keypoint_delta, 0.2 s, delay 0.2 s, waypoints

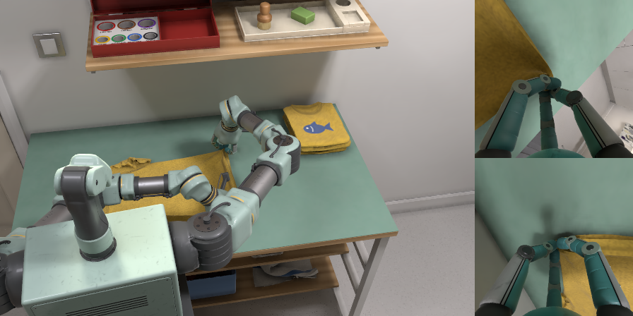R -32 1168 1245, -12 94 32, -44 24 -87, 2, tips 0 -2 146, 11 7 144, -10 7 146. L 19 1169 917, 57 82 9, 80 -58 15, 12, tips 0 -10 141, 9 9 137, 16 -9 141. Base. Camera 1993, 1 70 71, 100 -1 0

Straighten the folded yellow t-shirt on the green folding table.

R505507503511497515493507479t500523483i475485481m528482477 L506508501513491504487511499t500487489i483495492m513526479
